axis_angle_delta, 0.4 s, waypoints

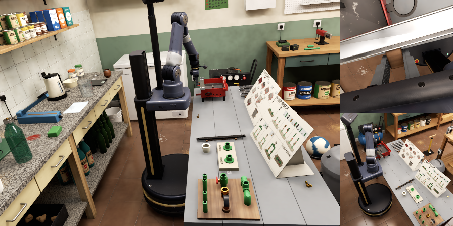R 222 274 170, 7 0 -100, 4 -100 1, 26. Base. Camera 323 -1738 914, -16 88 -44, 99 12 -10

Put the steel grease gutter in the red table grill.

position: 4.2 9.6 0.0; rotation: -0.05 -1.00 0.00 0.1; gripper: 0.0
base: 0.0 0.0 0.0
